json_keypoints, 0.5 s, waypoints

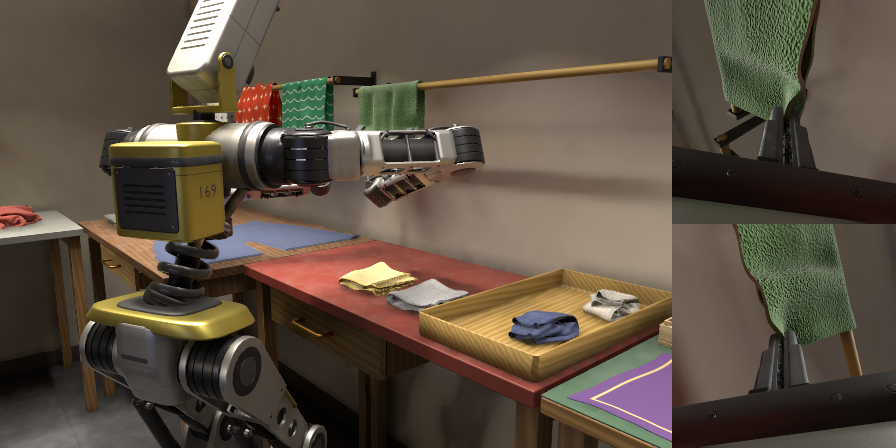R 568 -236 1102, 77 -11 63, -60 23 77, 3. L 654 -63 1110, 72 -29 64, 64 -10 -76, 4. Base. Camera -792 -679 1130, 88 43 -18, 43 -90 -2
{"right": {"points": [475.7, -223.6, 1025.7, 574.5, -238.8, 1093.0, 560.9, -233.6, 1110.3]}, "left": {"points": [567.9, -28.3, 1033.4, 661.5, -63.9, 1100.6, 646.1, -61.5, 1119.0]}, "base": [0.0, 0.0, 0.000]}

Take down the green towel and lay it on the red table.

{"right": {"points": [370.8, -182.5, 1104.0, 490.6, -189.7, 1113.8, 487.4, -188.8, 1133.5]}, "left": {"points": [470.2, 21.7, 1104.1, 584.2, -17.0, 1111.7, 580.0, -16.3, 1136.7]}}
